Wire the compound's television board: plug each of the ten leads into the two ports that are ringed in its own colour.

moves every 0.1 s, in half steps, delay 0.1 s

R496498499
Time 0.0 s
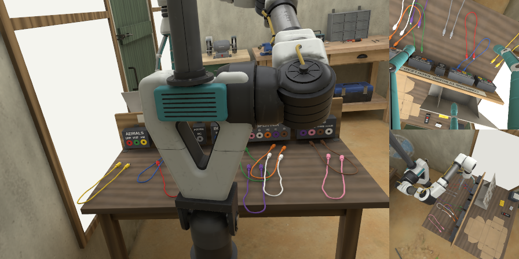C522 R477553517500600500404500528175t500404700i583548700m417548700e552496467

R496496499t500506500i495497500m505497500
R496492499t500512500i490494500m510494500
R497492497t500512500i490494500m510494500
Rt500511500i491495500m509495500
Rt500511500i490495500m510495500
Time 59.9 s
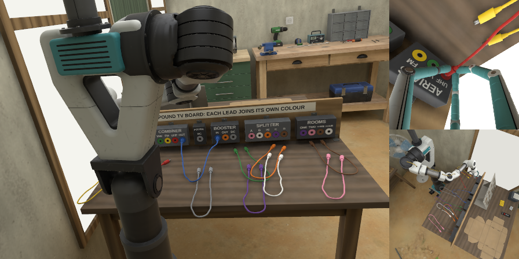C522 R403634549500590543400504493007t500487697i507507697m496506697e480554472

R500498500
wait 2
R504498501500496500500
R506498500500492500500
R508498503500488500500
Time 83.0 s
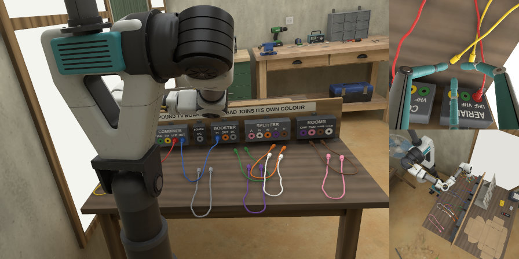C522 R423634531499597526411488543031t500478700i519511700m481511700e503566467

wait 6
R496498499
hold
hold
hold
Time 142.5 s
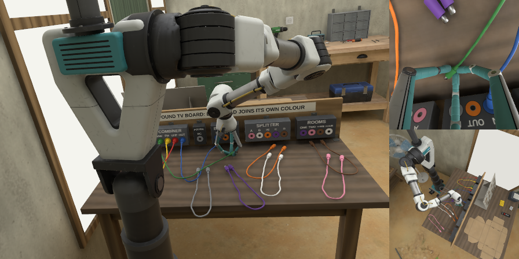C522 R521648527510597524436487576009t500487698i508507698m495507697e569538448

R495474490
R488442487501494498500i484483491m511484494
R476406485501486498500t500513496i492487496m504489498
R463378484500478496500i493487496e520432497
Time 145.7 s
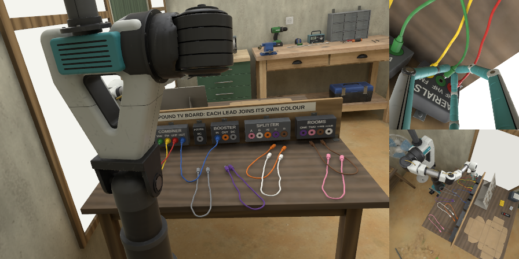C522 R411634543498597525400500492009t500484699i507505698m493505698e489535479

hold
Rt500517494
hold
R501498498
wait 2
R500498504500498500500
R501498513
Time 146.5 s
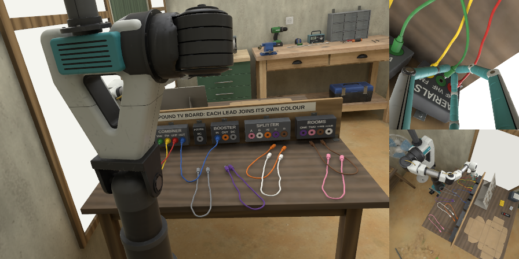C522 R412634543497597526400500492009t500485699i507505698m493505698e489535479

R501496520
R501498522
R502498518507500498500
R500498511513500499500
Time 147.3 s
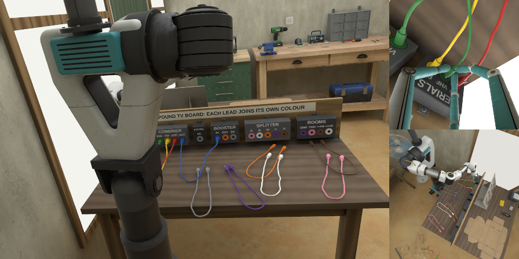C522 R412634547498594535400502491009t500485699i508506698m493505698e489536479

Rt501522492i487482492m507485495
R501496503
Ri488481492m506485495
hold
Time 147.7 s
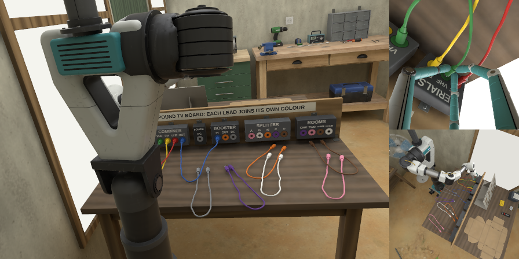C522 R412634547499591541400503491009t500485699i508505698m493505698e490536480

hold
R502498501t500511497i494491497m503493498
R501498498t500501500i499500500m500501500
Rt500499500i501500500m499501500
Rt500499500i501500500m498501500
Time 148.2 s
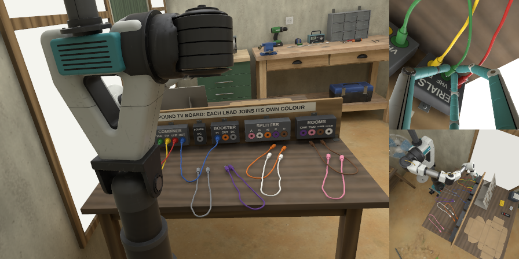C522 R412634547499591542400503492012t500483699i509507699m493506698e490536480

R501498498498496499500t500498499i502500499m497501500
R500498496492492497500t500498499i502501499m497501500
R500498494483484494500t500496500i504501500m497502500
R501500492476478491500t500498500i503501500m498501500
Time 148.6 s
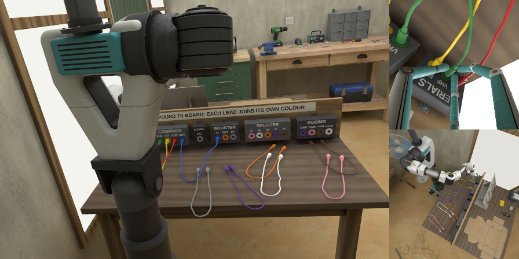C522 R412634547499592539401504488018t500481698i511508698m489507698e489535480

R499500491472474490500t500501500
R500498489470472489500
R498498489470472489500i503501501m496502501
R498498489474476490500t500499501i505502502m495502501
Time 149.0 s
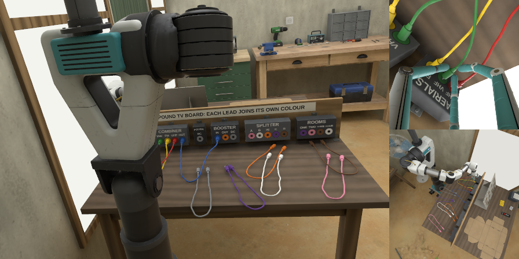C522 R412635545500597526403507475019t500481698i512508698m488508698e486534480

R499500491479482492500i506502502
R498498493485486494500i506502502m497501501
R500498496i505501500
Ri502500500
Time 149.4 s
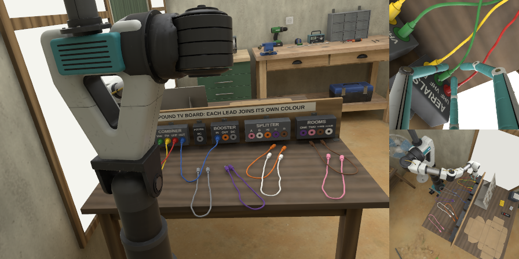C522 R412635544502599515407507464028t500480699i519511700m483510700e480534478

Ri499499499
hold
hold
R503498497502500507500t500503500i497499500m503498500
R505500498501500513500t500505500i496498500m505497500
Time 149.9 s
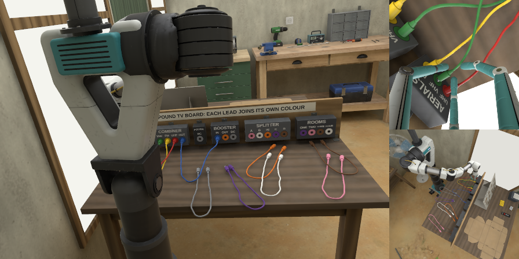C522 R412635543502599514407507463028t500480699i519511700m483510700e479534478

R509500499503502516500t500505500i496498500
R507498498503502516500t500505500i496497500m505497500
R505498498t500505500i495497500m505497500
Rt500505500i495496500m505497500
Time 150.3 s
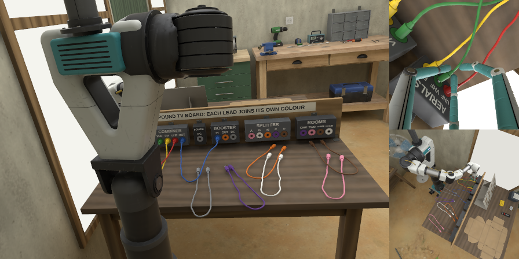C522 R413636543495599515407500464016t500487699i515510700m489506700e486535479

Rt500505500i494496499m505497500
Rt500500499i494496499m501499500
Rt500499500i493495499
hold
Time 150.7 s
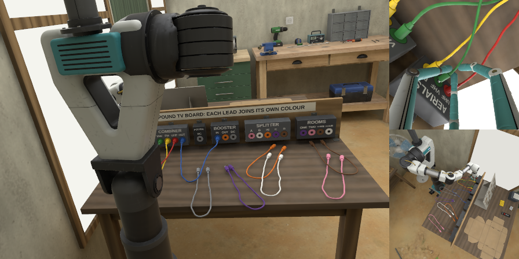C522 R413635543493599515407499464011t500488700i512508701m492505700e488535480

Ri493495499
Ri493495499
R497496501
R495494502i492495498
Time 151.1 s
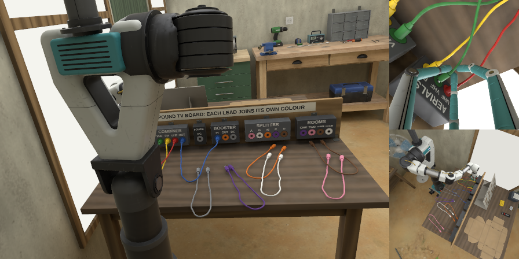C522 R413635543493599515407499464009t500487700i509506701m492505700e488535480

R497494509t500507498i490493496m508495497
R497494514t500513495i484490492m515491493
R499494519t500518493i480486489m520488490
R502494524e479496499
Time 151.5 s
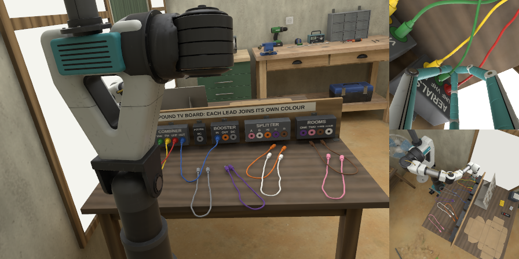C522 R413635544493599515407499464002t500489699i504505699m496504699e487535479

R502494529m517488492
R503494533
R502494535
R501494537i482486491
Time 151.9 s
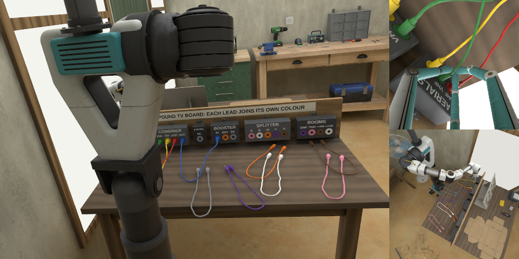C522 R413635546493599514407498464003t500491699i504506699m496506699e485535479

R502492539
R501490539
R500490540
R497490542
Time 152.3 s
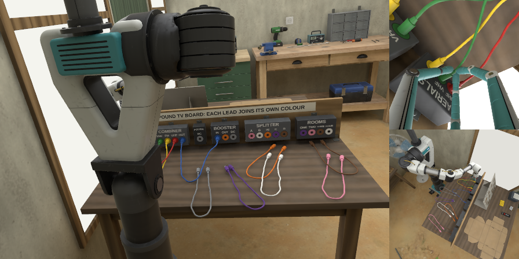C522 R413635546493599513406498465004t500492698i505508700m497507699e482536478

R497490544
R498490540506498500500
R498492516
R498494493
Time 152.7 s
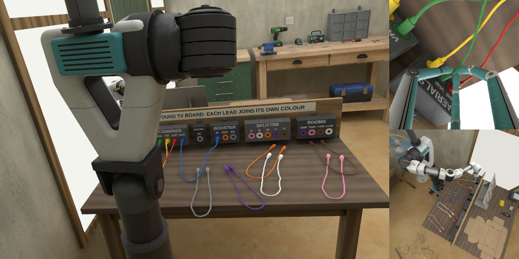C522 R413635546493599512406498465004t500492698i505508700m497507699e480536478

R498496489
hold
hold
hold
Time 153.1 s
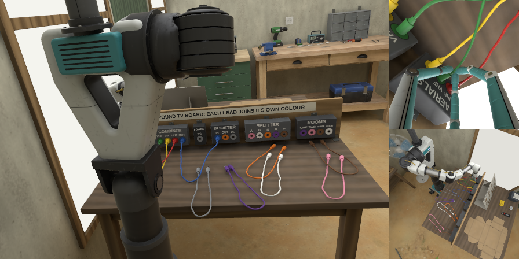C522 R412635546493599515407499464003t500490699i504506700m495505699e485535479

hold
hold
Rt500513495i485488491m516489492
R500496496t500504498i496494496m505495496
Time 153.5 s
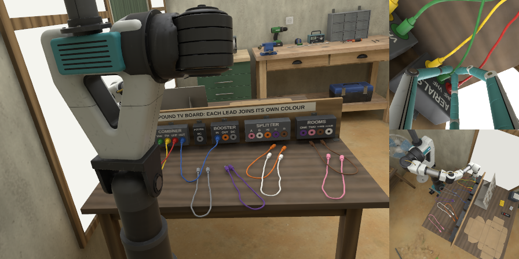C522 R412635545493599515407499464003t500490699i503506699m495505699e486535479

Rt500494500i509501499m493503499
R500496494t500491501i513504501m489505501
Rt500491501i515504501m488506501
R501494492t500493501i514503502m493504502
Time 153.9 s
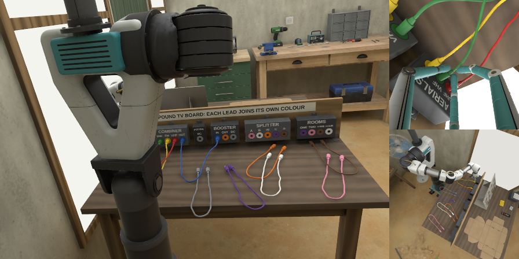C522 R412635545493599515407499464018t500483699i511509699m487508699e486535479

R503484486t500499500i509502501m498501500
R510470480502504501500t500503500i500499500m502499500e531474509
R533458469504512501500t500505500i496498500m505497500
R561454461508524503500t500505500i495498500
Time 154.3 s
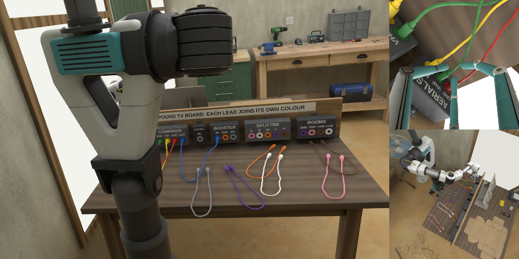C522 R414632543493598516406499466025t500482700i518510700m484509700e491532481

R598466460510534502500i495498500
R626478466512540502500t500503499i496498499m503498499
R643490472514544503500t500508497i490494496m510494496e643482487
R650496475513546505500t500501500i499499500m500500499e642488478
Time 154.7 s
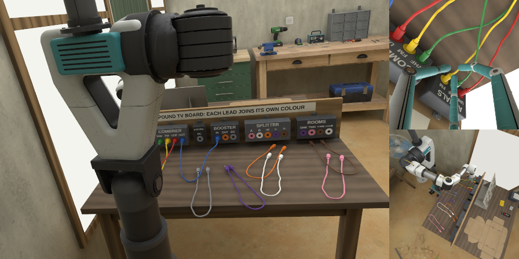C522 R431627538496597524401499484011t500488698i511507698m490506698e511527481

R652498475514546503500t500498501m497502501e637490470
R652498475514546503500
R651498477514546503500
R651500477514546503500
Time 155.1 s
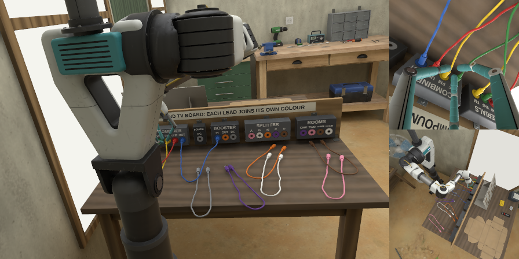C522 R452627536500595531400498506015t500486699i512507699m488507699e528526477

R649500478514546503500e614508444
R649500478514546503500e610506438
R649500478515546501500e603506436
R651500479515546501500e601510429
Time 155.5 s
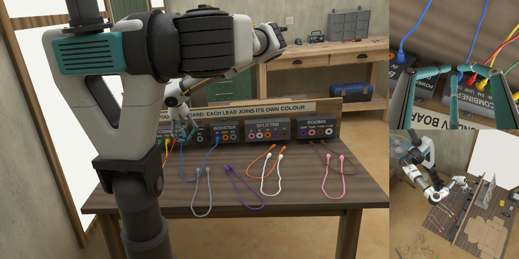C522 R479627533507592538406494533015t500486699i513507699m488507699e550527467

R651500479515548501500e595508427
R651500479514548503500
R649498478514546503500
R651498479515546501500
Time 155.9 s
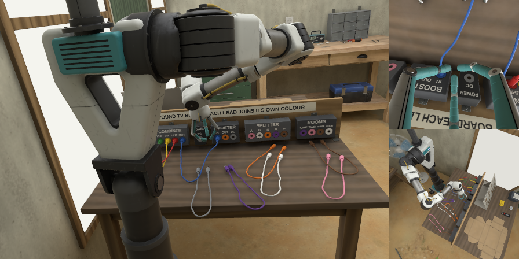C522 R504627530515590542417489555015t500486699i513507699m488507699e565529455

R651498479515546501500e573506418
R650500481516546502500e566504420
R650498481516546502500
R650500481516546502500
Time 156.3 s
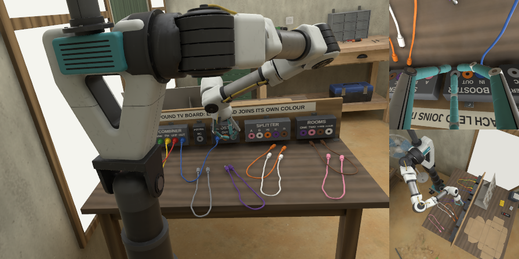C522 R528627528525586544433483572015t500486699i513507699m488507699e575530443

R649502483514548503500
R644506485514546503500e540504432
R628520494514544503500
R607532504513538500500
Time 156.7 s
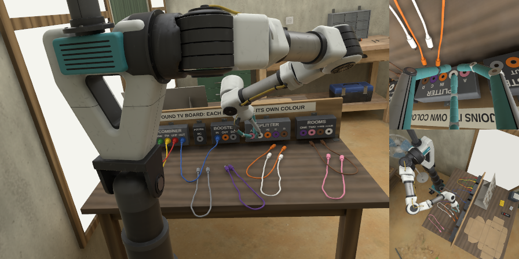C522 R551628526534584543453476585015t500486699i513507699m488507699e582531432

R576538507510530502500
R552532509506520500500
R528520506504512500500
R512510502
